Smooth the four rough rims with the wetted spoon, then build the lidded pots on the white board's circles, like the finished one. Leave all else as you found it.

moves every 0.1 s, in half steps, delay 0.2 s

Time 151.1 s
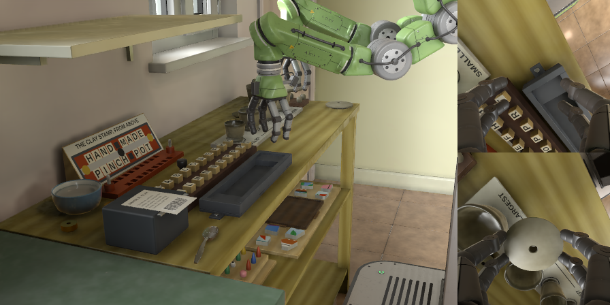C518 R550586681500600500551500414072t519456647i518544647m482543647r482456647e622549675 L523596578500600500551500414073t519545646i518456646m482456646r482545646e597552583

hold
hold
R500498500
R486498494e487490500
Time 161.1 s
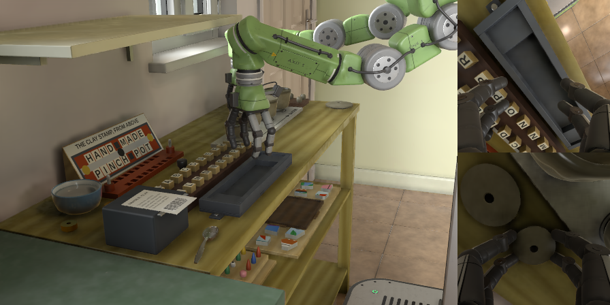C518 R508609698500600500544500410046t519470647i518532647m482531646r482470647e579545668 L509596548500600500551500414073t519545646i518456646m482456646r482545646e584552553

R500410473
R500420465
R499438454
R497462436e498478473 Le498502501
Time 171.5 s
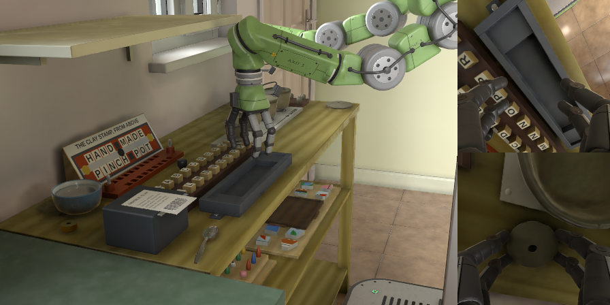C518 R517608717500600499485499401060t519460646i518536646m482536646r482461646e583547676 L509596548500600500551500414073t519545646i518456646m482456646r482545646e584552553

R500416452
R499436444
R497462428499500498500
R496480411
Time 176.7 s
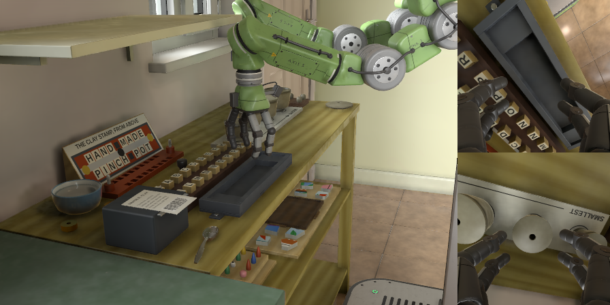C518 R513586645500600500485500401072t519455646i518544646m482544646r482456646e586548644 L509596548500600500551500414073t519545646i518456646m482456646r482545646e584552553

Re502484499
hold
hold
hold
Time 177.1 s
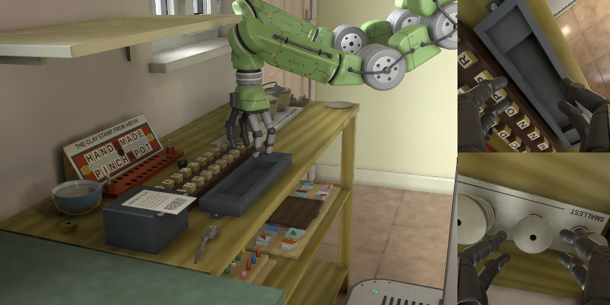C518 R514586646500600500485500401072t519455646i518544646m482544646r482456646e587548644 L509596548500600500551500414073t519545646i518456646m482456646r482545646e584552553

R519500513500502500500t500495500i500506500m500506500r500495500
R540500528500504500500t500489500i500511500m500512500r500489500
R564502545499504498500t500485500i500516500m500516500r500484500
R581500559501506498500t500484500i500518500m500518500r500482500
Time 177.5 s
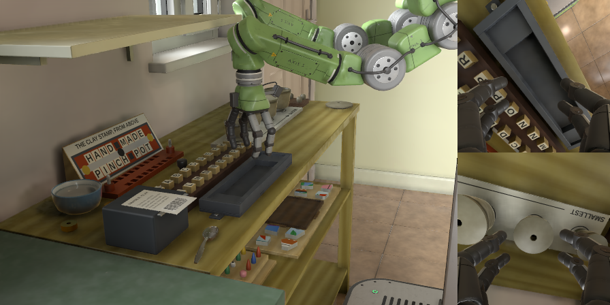C518 R516586647500600500484500401078t519453647i518547647m482546646r482454647e590548645 L509596548500600500551500414073t519545646i518456646m482456646r482545646e584552553

R591504566501506498500t500488500
R594504569501506498500
R593508570499506498500
R589510573501506498500
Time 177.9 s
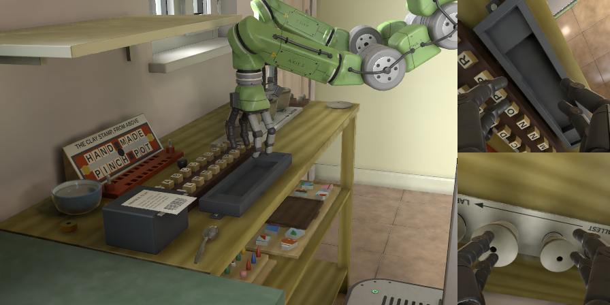C518 R530586657500600500481500402113t519436647i518565647m482565647r482436647e601550648 L509596548500600500551500414073t519545646i518456646m482456646r482545646e584552553

R586516574501504496500
R584518577
R583520579
R580524582499500498500
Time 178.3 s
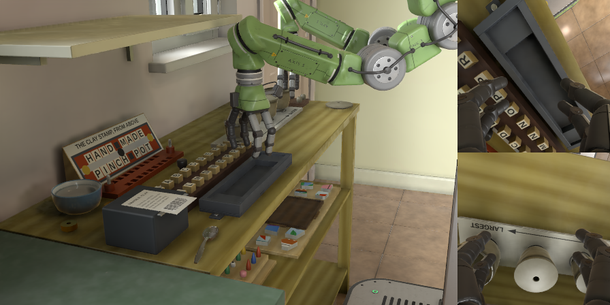C518 R550589674501600500477500403117t519433647i518566647m482566647r482434647e619552650 L509596548500600500551500414073t519545646i518456646m482456646r482545646e584552553

R578526583499498498500
R576528583499496498500
R577528581
R579526580502496499500
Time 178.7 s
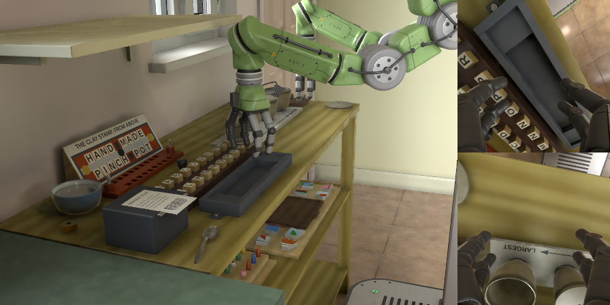C518 R566594691502600499478499403117t519433647i518566647m482566647r482434647e626554650 L509596548500600500551500414073t519545646i518456646m482456646r482545646e584552553

R580526578502494501500
R582526577502494501500
R582526575502496501500
R578522570502496501500
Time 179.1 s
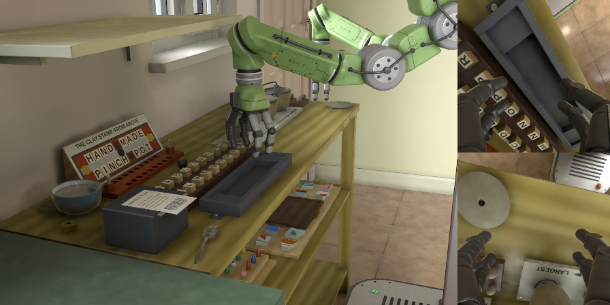C518 R582599707501600499481499402117t519433647i518566647m482566647r482434647e630556651 L509596548500600500551500414073t519545646i518456646m482456646r482545646e584552553

R563518556502496501500
R545512538
R525506520502498499500
hold
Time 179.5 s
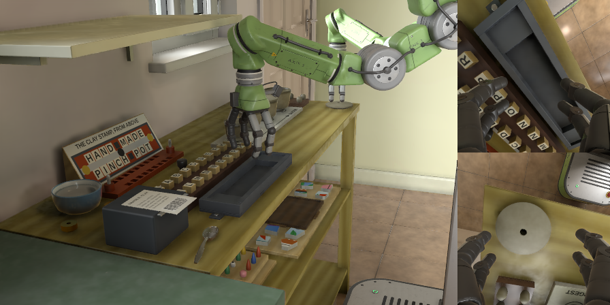C518 R596604721500600499484499401117t519433647i518566647m482566647r482434647e631558654 L509596548500600500551500414073t519545646i518456646m482456646r482545646e584552553

hold
hold
hold
hold
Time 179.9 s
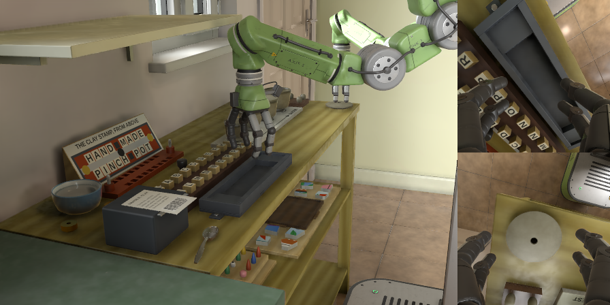C518 R598604722500600500484500401117t519433647i518566647m482566647r482434647e631558654 L509596548500600500551500414073t519545646i518456646m482456646r482545646e584552553

hold
R499500498
hold
hold
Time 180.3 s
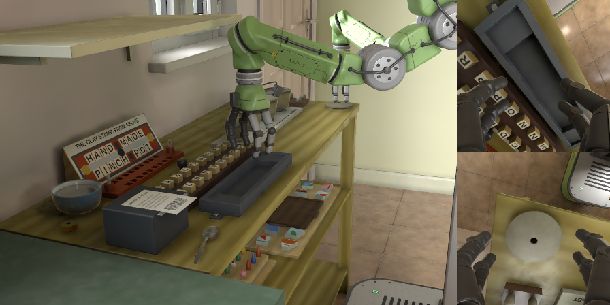C518 R598604722500600500484500401117t519433647i518566647m482566647r482434647e631558654 L509596548500600500551500414073t519545646i518456646m482456646r482545646e584552553

hold
R502512499t500507500i500495500m500495500r500505500
R502524499
R502530499m500495500
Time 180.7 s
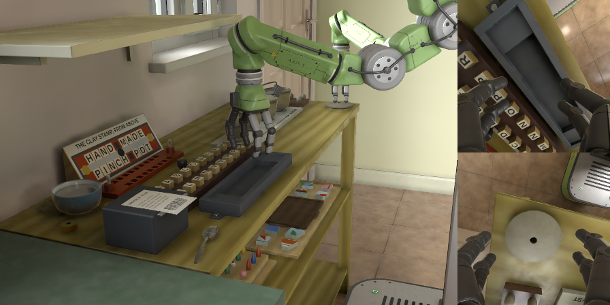C518 R598604722500600500484500401117t519433647i518566647m482566647r482434647e631558654 L509596548500600500551500414073t519545646i518456646m482456646r482545646e584552553

R500528500i500496500m500495500r500504500
R500520500t500501500i500496500m500495500r500504500
R502510499t500501500i500496500m500495500r500504500
R502502499t500503500i500496500m500495500r500504500
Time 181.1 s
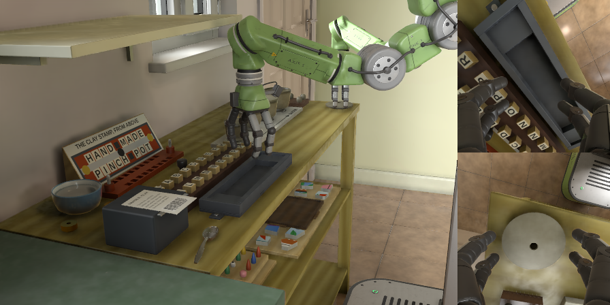C518 R598610722500600500484500401105t519440647i518561647m482560647r482439647e631561654 L509596548500600500551500414073t519545646i518456646m482456646r482545646e584552553

Rt500503500i500496500m500495500r500504500
Rt500503500i500495500m500495500r500505500
Rt500503500i500495500m500495500r500505500
Rt500504500i500495500m500495500r500505500
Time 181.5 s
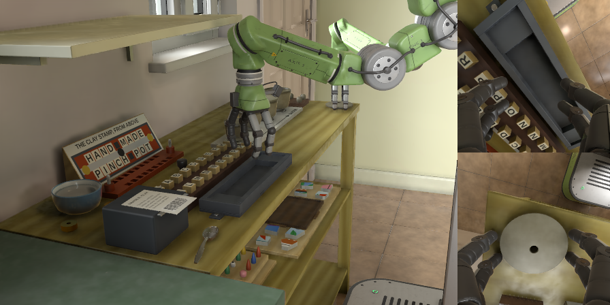C518 R598611722500600500484500401096t519443647i518555647m482553647r482445647e631561654 L509596548500600500551500414073t519545646i518456646m482456646r482545646e584552553

Rt500504500i500495500m500499500r500505500
Rt500504500i500501500r500499500
Rt500504500i500501500
Rt500504500
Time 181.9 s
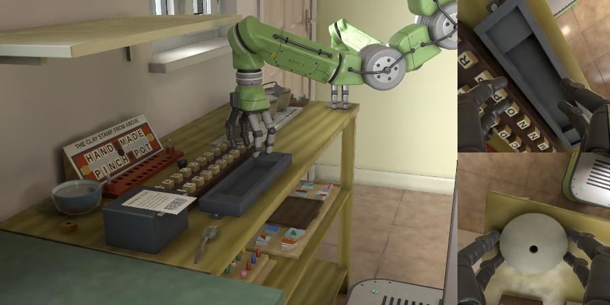C518 R598612722500600500484500401088t519448647i518552647m482551647r482448647e631561654 L509596548500600500551500414073t519545646i518456646m482456646r482545646e584552553

Rt500501500i500495500m500495500r500505500
R501496498t500504500i500489500m500489500r500510500
R501490498t500508500i500484500m500483500r500516500
R499482498t500509500
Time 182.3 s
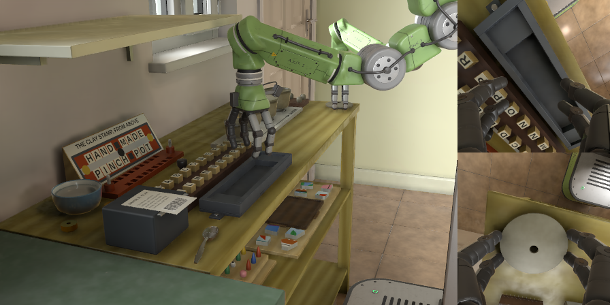C518 R598611722500600500484500401087t519449647i518552647m482551646r482448647e631561654 L509596548500600500551500414073t519545646i518456646m482456646r482545646e584552553

R493470496i500487500m500486500
R479460492
R455450484
R435446478
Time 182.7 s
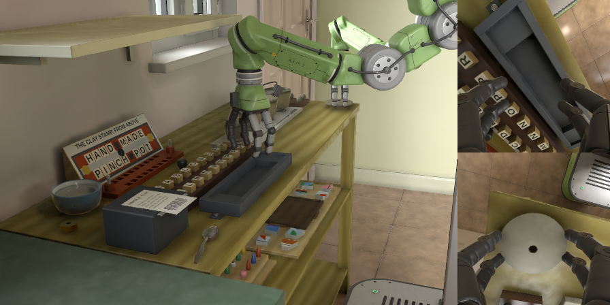C518 R596607722500600500484500401085t519449646i518550647m482549647r482448646e630559654 L509596548500600500551500414073t519545646i518456646m482456646r482545646e584552553

R421446476
R418446473
R418446473e465464517 Le500502500
R421448474
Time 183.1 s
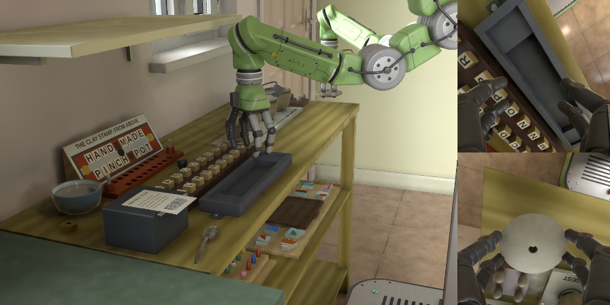C518 R582597717500600500484500401085t519449646i518550647m482549647r482448647e625554658 L509596548500600500551500414073t519545646i518456646m482456646r482545646e584552553

R430456477
R444468480
R462484486
R481500491
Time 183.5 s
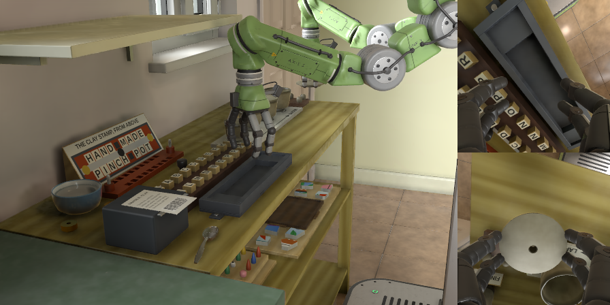C518 R568588713501600500484500401085t519449646i518550647m482549647r482448647e619549660 L509596548500600500551500414073t519545646i518456646m482456646r482545646e584552553

R494506495
hold
hold
R486496494
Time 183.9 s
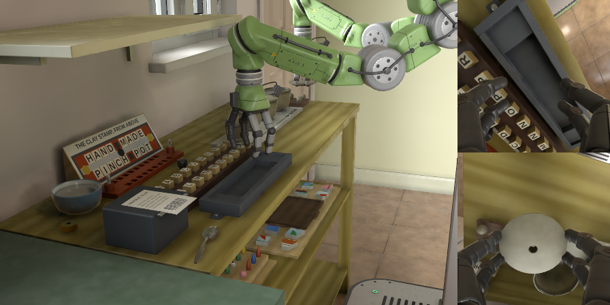C518 R562587711500600500484500401085t519449646i518550647m482549647r482448647e616548661 L509596548500600500551500414073t519545646i518456646m482456646r482545646e584552553

R465496488
R442494480
R428492476
R425492475
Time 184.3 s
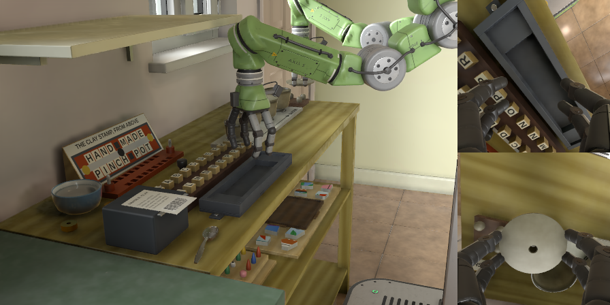C518 R558587710500600500484500401085t519449646i518550647m482549647r482448647e612548663 L510596548500600500551500414073t519545646i518456646m482456646r482545646e584552553

R432494475
R450500480
R469506489
R488514495
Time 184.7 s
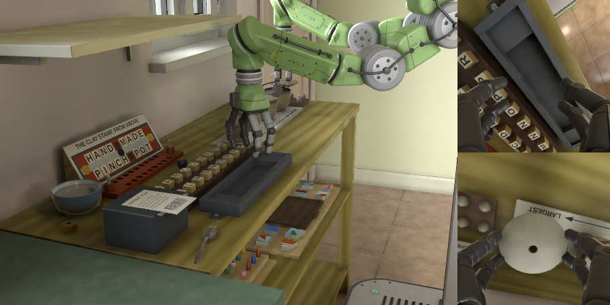C518 R542586705501600500484500401085t519449646i518550647m482549647r482448647e603547664 L509596548500600500551500414073t519545646i518456646m482456646r482545646e584552553

R498518499
R502518499
R502512499
R502506499
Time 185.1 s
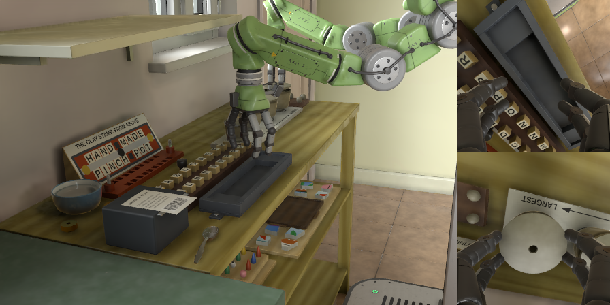C518 R539590704500600500484500401085t519449646i518550647m482549647r482448647e602550665 L509596548500600500551500414073t519545646i518456646m482456646r482545646e584552553

hold
hold
R502500499t500507500i500490500m500490500r500512500
Rt500502500i500497500m500497500r500504500
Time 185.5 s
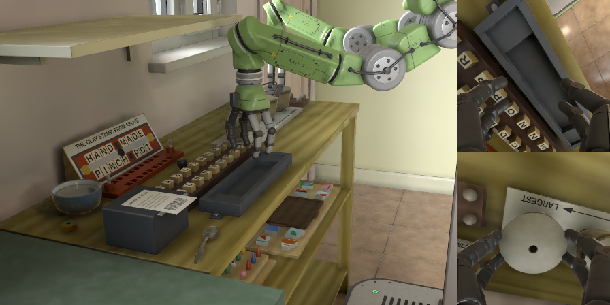C518 R539591704500600500484500401085t519449646i518550647m482549647r482448647e602550664 L509596548500600500551500414073t519545646i518456646m482456646r482545646e584552553

Rt500499500i500501500m500501500r500499500
Rt500499500i500501500m500501500r500499500
Rt500498500i500502500m500502500r500498500
R502498499t500498500i500502500m500502500r500498500
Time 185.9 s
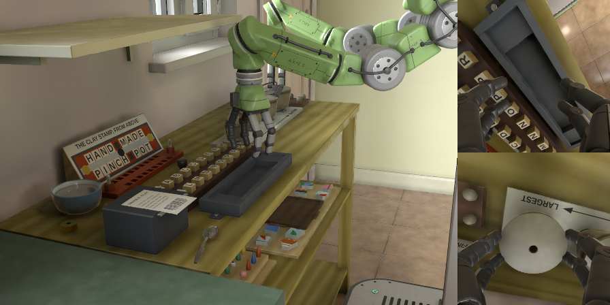C518 R539591704500600500484500401088t519448646i518552646m482550647r482447646e602550665 L509596548500600500551500414073t519545646i518456646m482456646r482545646e584552553

R504496499t500495500i500505500m500506500r500495500
R504490499r500496500
R502482499r500498500
R502472499
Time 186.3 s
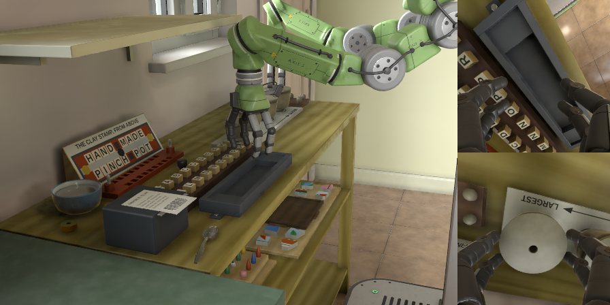C518 R539591704500600500484500401092t519446646i518554647m482553647r482445646e602550664 L509596548500600500551500414073t519545646i518456646m482456646r482545646e584552553

R502466499
R502466499
R502470499
R502478499
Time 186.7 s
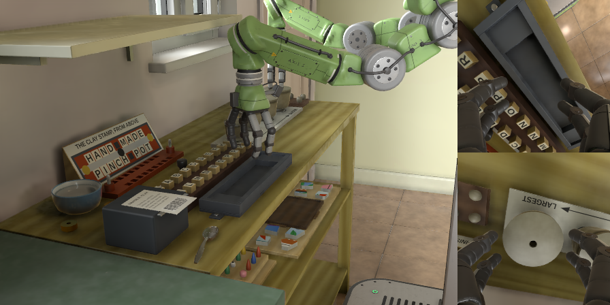C518 R540586704500600500484500401098t519443646i518557647m482556647r482442646e602547665 L509596548500600500551500414073t519545646i518456646m482456646r482545646e584552553

R500488500
hold
R502498499
hold
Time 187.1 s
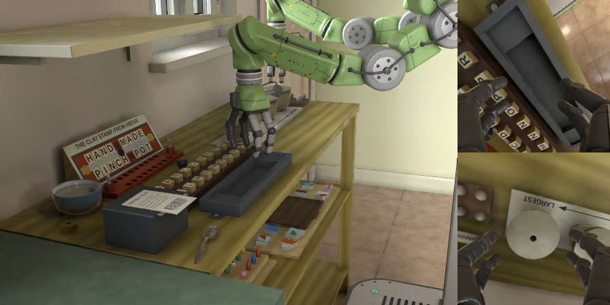C518 R539582704500600500484500401098t519443646i518557647m482557647r482442646e601544665 L509596548500600500551500414073t519545646i518456646m482456646r482545646e584552553

R504498501t500505500i500497500m500497500r500503500
R515500514500498500500t500511500i500491500m500492500r500509500
R528502531500496500500t500513500i500488500m500488500r500512500e514490506 Le498502501
R547504552500492500500i500488500m500488500r500512500
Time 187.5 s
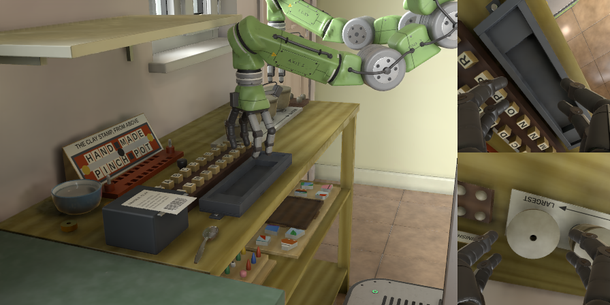C518 R540582704500600500485500401094t519445646i518555646m482555647r482444646e602544665 L509596548500600500551500414073t519545646i518456647m482456646r482545646e584552553

R563504569500490500500i500488500m500488500r500512500
R572512576500490500500t500502500i500488500m500488500r500512500
R572520576502490499500t500504500i500488500m500488500r500512500
R569532575502490499500t500506500i500488500m500488500r500512500
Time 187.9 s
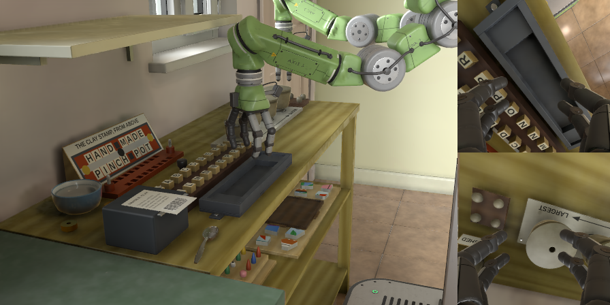C518 R550583716500600500490500400068t519456646i518541646m482541647r482459646e607543669 L509596548500600500551500414073t519545646i518456646m482456646r482545646e584552553

R567540574502490499500t500511500i500488500m500488500r500512500
R562550567502490499500t500512500i500495500m500495500r500505500
R556554560502492499500t500512500i500495500m500495500r500505500
R544546547500494500500t500501499i500496499m500496499r500504499
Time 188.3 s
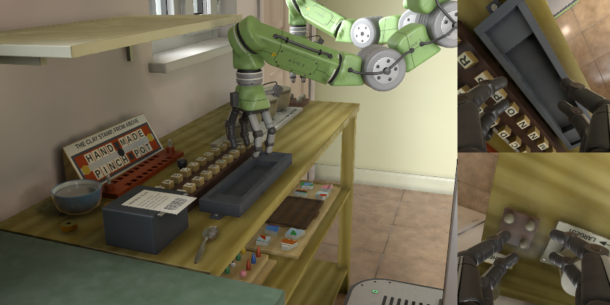C518 R562589730500600500497500400049t519463647i518528647m482528647r482471647e611545673 L509596548500600500551500414073t519545646i518456646m482456646r482545646e584552553

R531532532500496500500t500503499i500489498m500489498r500511498
R515516516t500504500i500499500m500499500r500501500
Rt500504500i500498500m500498500r500502500
Rt500500501i500504501m500504501r500496501
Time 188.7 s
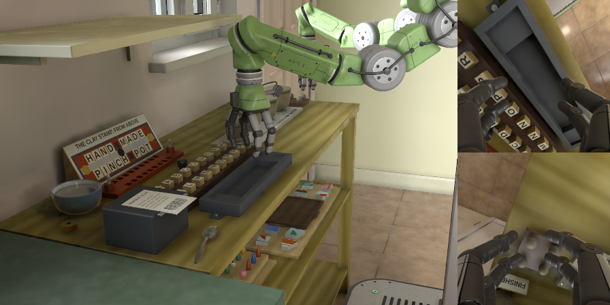C518 R572599741500600499502499400031t519472646i518520645m482520646r482480645e614549677 L509596548500600500551500414073t519545646i518456646m482456646r482545646e584552553

Rt499500500i500502500m500501500r500499500
R501498498t500501501i500503501m500503501r500498501
Rt500502500e503486495
hold
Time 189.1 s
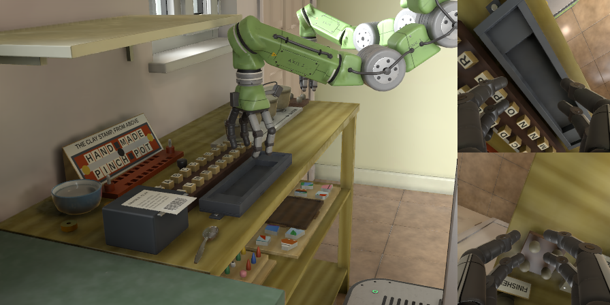C518 R572599741500600500502500400031t518475646i518522646m482522646r482478646e614549677 L509596548500600500551500414073t519545646i518456646m482456646r482545646e584552553

hold
R501512498e501500498 Le498502501
R501526496e503508495
R501534496e503514495
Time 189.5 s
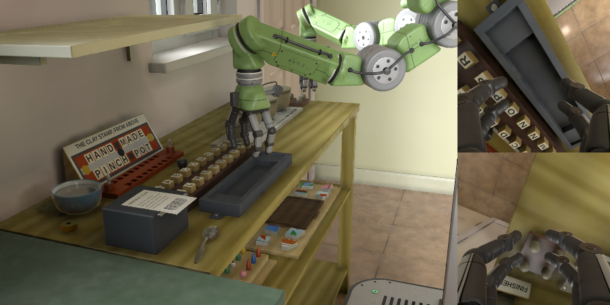C518 R572599741500600500502500400031t519476647i518523647m482523647r482477647e614548677 L509596548500600500551500414073t519545646i518456646m482456646r482545646e584553553

R499530498e501514498
R500520500e501508498
R502510499
hold
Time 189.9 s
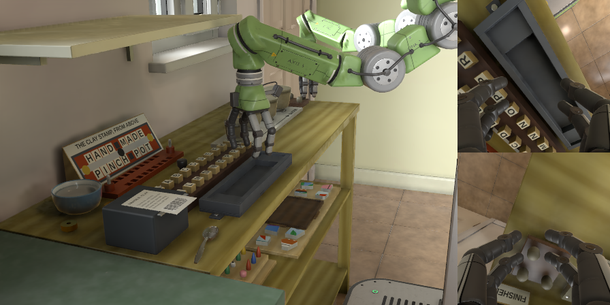C518 R572606740500600500502500400031t519476646i518523647m482523647r482477647e614551676 L509596548500600500551500414073t519545646i518456646m482456646r482545646e584553553

hold
hold
Rt500505500i500494500m500494500r500506500
R499500498
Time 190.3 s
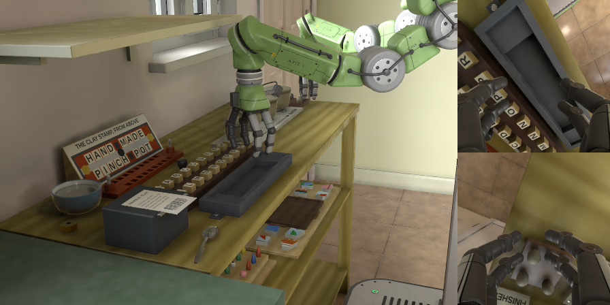C518 R572607740500600500502500400031t519476646i518523647m482523647r482477647e614551676 L509596548500600500551500414073t519545646i518456646m482456646r482545646e584553553

Rt500505500i500494500m500494500r500506500
Rt500501500i500497499m500497499r500503499
R502496499t500505498i500492497m500492497r500508497
R502490499t500508497i500488495m500487495r500512495
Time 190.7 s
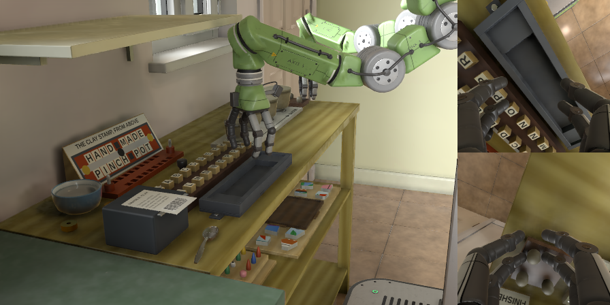C518 R572607740500600500502500400020t519482646i518518647m482518647r482482647e614551676 L509596548500600500551500414073t519545646i518456646m482456646r482545646e584553553

R502482499
R501474498i500494498m500489496
R497462490t500501500i500498500
R491452478t500494503i500510505m500500501r500500501
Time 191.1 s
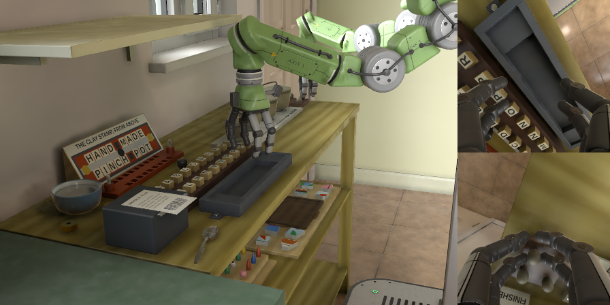C518 R572605741500600500502500400002t519489644i518507642m482516646r482484646e614550676 L509596548500600500551500414073t519545646i518456646m482456646r482545646e584553553

R478442456t500494503i500510504
R467440435
R459440421m500499500
R457444415500500500500r500502500
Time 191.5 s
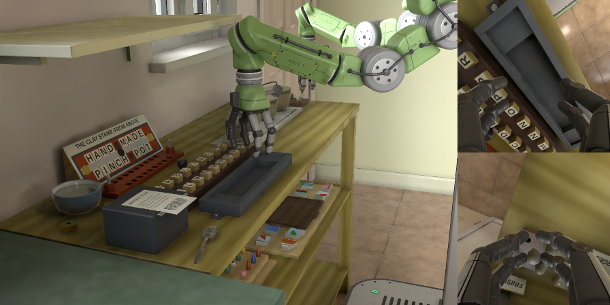C518 R569595734500600500502500400014t519484646i518514646m482517647r482482647e614546672 L509596548500600500551500414073t519545646i518456646m482456646r482545646e584553553

R454450412
R453458408m500498499
R450468406r500503499
R450478405
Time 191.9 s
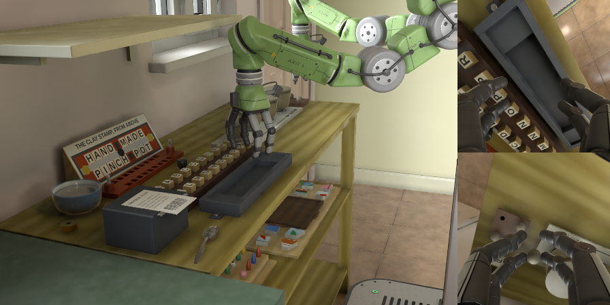C518 R559584717500600501502501400016t519484647i518516646m482517647r482483647e613543664 L509596548500600500551500414073t519545646i518456646m482456646r482545646e584553553

R449488403m500498499
R449496401
R449500403m500497499r500503499
R449502401
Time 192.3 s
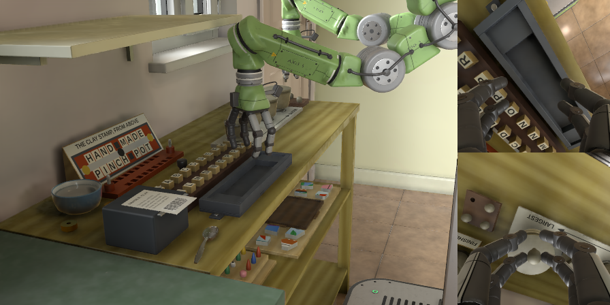C518 R549580697500600501502501400016t519484647i518516646m482517647r482483647e611542658 L509596548500600500551500414073t519545646i518456646m482456646r482545646e584553553

R451506402
R449506403r500503498e476504476
R450506405e471498475
R449508403m500496499e470494476
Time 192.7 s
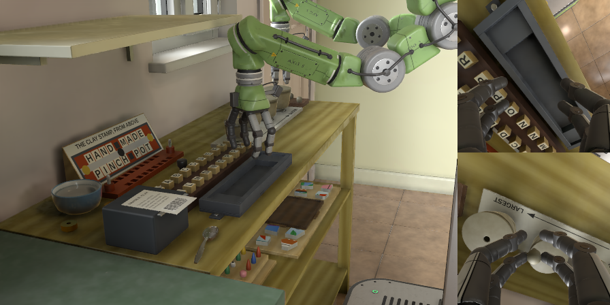C518 R538581677501600501502501400016t519484647i518516646m482517647r482483647e606543653 L509596548500600500551500414073t519545646i518456646m482456646r482545646e584553553

R451508402r500503499e467494475
R450506405e462496472
R450506405r500504499e458500471 Le500494500
R450508405
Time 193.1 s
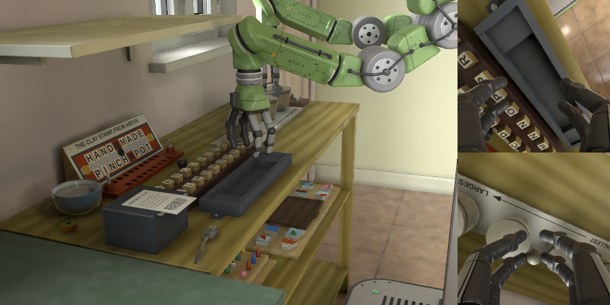C518 R527583657501600501502501400016t519484647i518516646m482517647r482483646e599542647 L509596548500600500551500414073t519545646i518456646m482456646r482545646e584553553

R450506405
R450506405m500496498
R450506406
R454506412m500495498r500504499
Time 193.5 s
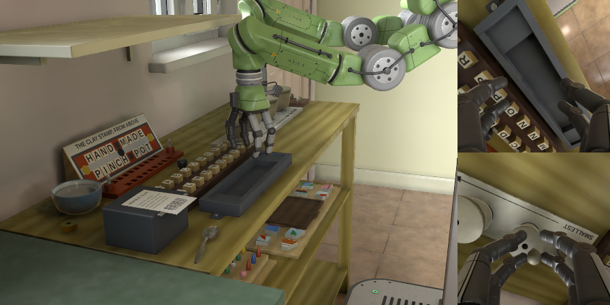C518 R517585639501600501502501400016t519484647i518516646m482517647r482483646e591542642 L509596548500600500551500414073t519545646i518456646m482456646r482545646e584552553

R464504430r500504500
R475502451
R489500476
Rm500496499r500505499
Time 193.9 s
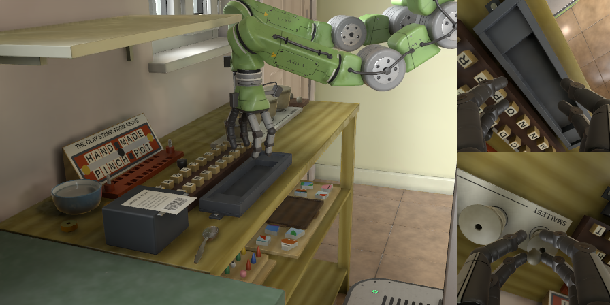C518 R507586619501600501502501400016t519484647i518516646m482517646r482483647e580540632 L509596548500600500551500414073t519545646i518456646m482456646r482545646e584552553

hold
Rm500495499r500505498
Rr500505498
Rm500495499
